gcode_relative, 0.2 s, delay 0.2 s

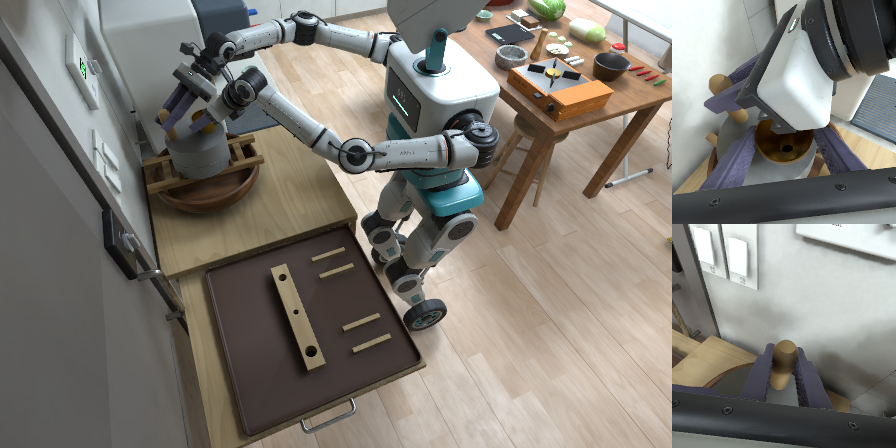R 793 -140 250, 77 34 -54, 40 -92 0, 28. L 687 -153 228, 52 -56 -65, -73 -69 1, 75. Base. Camera 643 881 938, -20 -60 -78, -95 32 0

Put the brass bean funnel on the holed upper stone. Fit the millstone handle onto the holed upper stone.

T1 G91 G1 X0.0 Y0.1 Z0.1 A-0.5 B0.1 C0.0 S54.9
T2 G91 G1 X-0.3 Y-0.8 Z-0.7 A0.3 B-0.1 C-0.1 S99.3
